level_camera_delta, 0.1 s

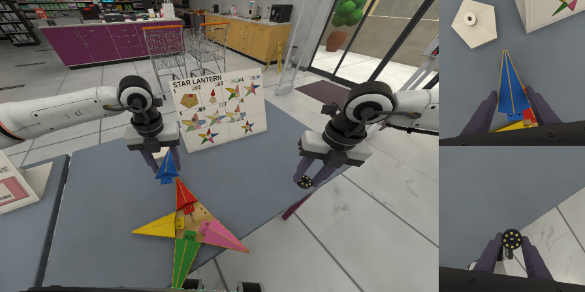R 264 392 238, 0 100 0, 96 0 -27, 42. L -175 402 291, -1 100 0, 99 1 17, 62. Base. Camera 495, 0 72 70, 100 0 0

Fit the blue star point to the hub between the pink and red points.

R500500500500500500486 L554499472500537500496 B500500500
